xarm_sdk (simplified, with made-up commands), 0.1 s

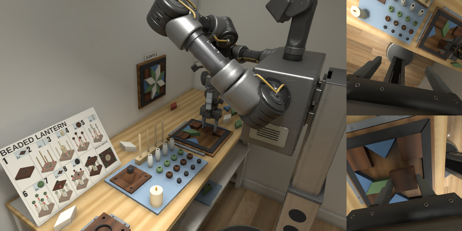R 399 -182 74, 0 0 -100, -100 -3 0, 58. L 299 59 353, 0 0 -100, 18 -98 0, 110. Base. Camera -61 939 779, 47 -75 -47, -84 -54 3
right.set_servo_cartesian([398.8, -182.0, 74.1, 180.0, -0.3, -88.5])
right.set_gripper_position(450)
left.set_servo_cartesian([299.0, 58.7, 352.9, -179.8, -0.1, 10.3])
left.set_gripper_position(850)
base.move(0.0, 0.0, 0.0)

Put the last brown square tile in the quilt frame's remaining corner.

right.set_servo_cartesian([379.4, -130.9, 72.9, 180.0, -0.3, -89.5])
right.set_gripper_position(374)
left.set_servo_cartesian([298.7, 59.0, 352.7, -179.8, -0.1, 10.3])
